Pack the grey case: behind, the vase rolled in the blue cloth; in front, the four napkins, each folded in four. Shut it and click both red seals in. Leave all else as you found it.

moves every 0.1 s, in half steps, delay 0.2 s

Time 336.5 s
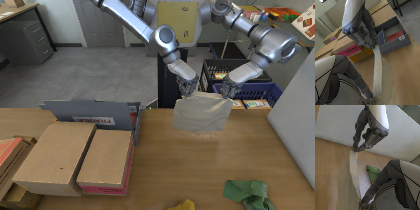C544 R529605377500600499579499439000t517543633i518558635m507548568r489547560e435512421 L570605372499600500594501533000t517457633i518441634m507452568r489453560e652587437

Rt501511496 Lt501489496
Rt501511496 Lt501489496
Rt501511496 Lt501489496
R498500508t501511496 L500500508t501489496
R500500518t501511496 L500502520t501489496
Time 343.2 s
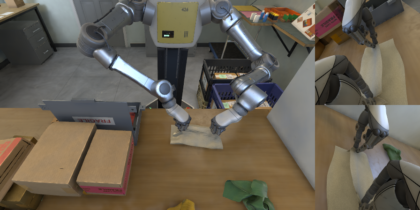C544 R528658374500600500579499439000t517543633i518558635m507548568r489547560e433565412 L570658369499600500594501533000t517457633i518441635m507452568r489453560e645612447

R500510516t501511496 L500510520t501489496
R500508514t501511496 L500506516t501489496
R498504510t501511496 L500504510t501489496
R498502506t501511496 L500502506t501489496
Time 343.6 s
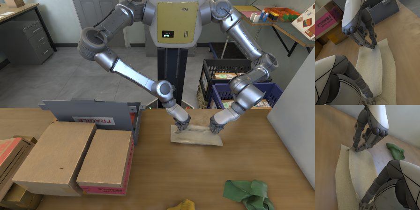C544 R529661377500600500579500439000t517543633i518558635m507548568r489547560e433568413 L570661373499600500594501533000t517457633i518441635m507452568r489453560e647614450

Rt501511496 Lt501489496
Rt501511496 Lt501489496
Rt501511496 Lt501489496
Rt501511496 Lt501489496
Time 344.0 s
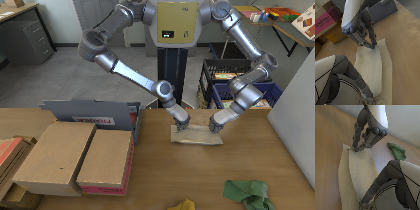C544 R529661378500600500579500439000t517543633i518558635m507548568r489547560e432569413 L571661374499600500594501533000t517457633i518441635m507452568r489453560e647614451

R500498504t501511496 L498498504t501489496
R500500508t501511496 L500500508t501489496
R498504512t501511496 L500504512t501489496
R498506514t501511496 L500504514t501489496
R498508514t501511496 L500506512t501489496
R498508510t501511496 L500510510t501489496
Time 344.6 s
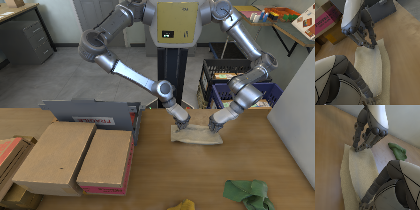C544 R529662380500600500579500439000t517543633i518558635m507548568r489547560e432570413 L571662376499600500594501533000t517457633i518441635m507452568r489453560e648614452

R498510506500500502500t501511496 L500510508500500498500t501489496
R498510504t501511496 L500508504t501489496
R500506504502500502500t501511496 L500506502500500498500t501489496
R500504502t501511496 L498504502t501489496
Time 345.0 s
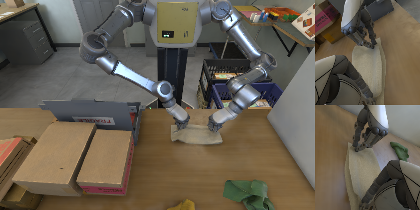C544 R529665381500600500579500439000t517543633i518558635m507548568r489547560e432572414 L571664377500600500594500533000t517457633i518441634m507452568r489453560e648615453

Rt501511496 L500502502500500498500t501489496
R498502502t501511496 L500502502t501489496
Rt501511496 Lt501489496
Rt501511496 Lt501489496
Rt501511496 Lt501489496
